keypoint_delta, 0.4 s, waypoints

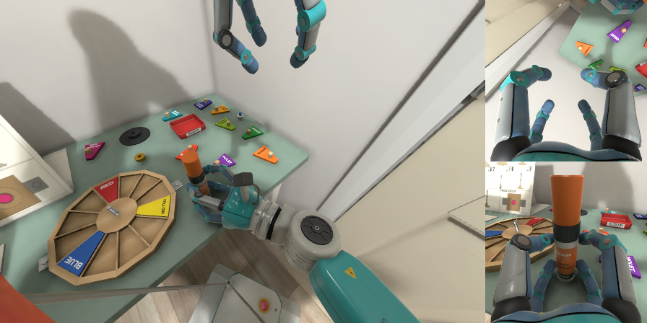R -82 279 178, -85 9 51, 42 70 58, 44, tips 0 -29 123, 29 0 123, 0 29 123, -30 0 123. L 39 50 222, 33 91 24, -81 40 -42, 56, tips 0 35 123, 35 0 123, 0 -35 123, -35 0 123. Base. Head 23 49. Camera 1109, 0 75 66, 100 0 0

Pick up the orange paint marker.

R500496500511515514492483488t500529484i461500476m500461477r540500476 L501501501494501498502499501t500501500i500500501m500500501r500500500 B500500500
